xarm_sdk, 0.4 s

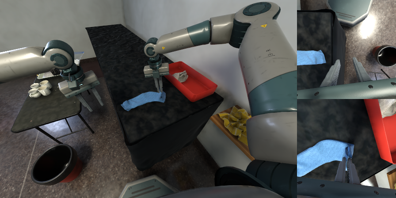R 603 -215 82, -7 -20 -98, -34 -91 21, 6. L 531 147 122, 3 -7 -100, -39 92 -8, 45. Base. Head -14 46. Camera 134 -20 524, 67 -17 -72, -25 -97 0
right.set_servo_cartesian([603.0, -215.2, 82.3, 167.8, -0.1, -20.6])
right.set_gripper_position(40)
left.set_servo_cartesian([530.8, 147.4, 121.7, -175.7, 0.3, -157.0])
left.set_gripper_position(296)
base.move(0.0, 0.0, 0.0)
head.move(-14.4, 45.8)

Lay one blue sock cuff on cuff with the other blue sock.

right.set_servo_cartesian([615.9, -178.5, 60.9, 161.9, 0.0, -17.9])
right.set_gripper_position(49)
left.set_servo_cartesian([530.8, 147.4, 121.6, -175.7, 0.3, -157.0])
base.move(0.0, -0.1, 0.0)
